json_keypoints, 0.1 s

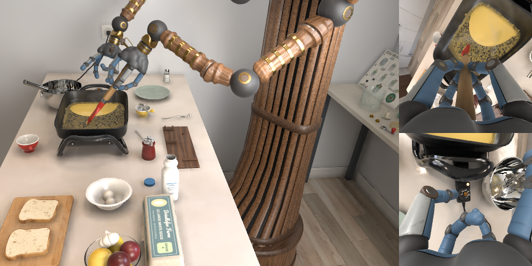R 577 -683 138, 46 10 -88, 20 -98 0, 55, tips 0 -37 179, 141 0 160, 0 38 178, 26 0 113. L 700 -338 248, 50 -32 -81, -60 -80 -6, 20, tips 0 20 178, 20 1 179, 0 -20 178, -19 0 178. Base. Camera 1450 920 844, -62 -61 -49, -73 68 8
{"right": {"points": [521.7, -694.4, 244.3, 569.0, -645.8, 138.3, 584.3, -719.5, 138.1], "thumb": [0.0, -37.2, 178.6], "index": [140.6, -0.4, 160.2], "middle": [0.4, 37.7, 178.5], "ring": [25.8, 0.1, 113.4]}, "left": {"points": [640.5, -300.2, 344.9, 688.3, -354.2, 246.9, 712.3, -322.0, 249.1], "thumb": [0.0, 20.3, 178.1], "index": [20.5, 0.6, 179.0], "middle": [0.4, -19.5, 178.2], "ring": [-19.2, 0.0, 177.7]}, "base": [0.0, 0.0, 0.000]}

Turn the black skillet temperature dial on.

{"right": {"points": [521.8, -694.2, 244.3, 569.2, -645.7, 138.4, 584.3, -719.3, 138.1], "index": [140.1, -0.4, 160.6], "middle": [0.4, 37.9, 178.4], "ring": [25.9, 0.1, 112.9]}, "left": {"points": [620.0, -289.4, 370.8, 658.7, -327.9, 263.2, 674.0, -307.8, 264.5], "thumb": [-2.0, 2.6, 167.8], "index": [-8.4, 0.1, 161.0], "middle": [0.4, 6.7, 162.0], "ring": [9.8, 0.0, 158.7]}, "base": [-0.1, 0.0, 0.000]}
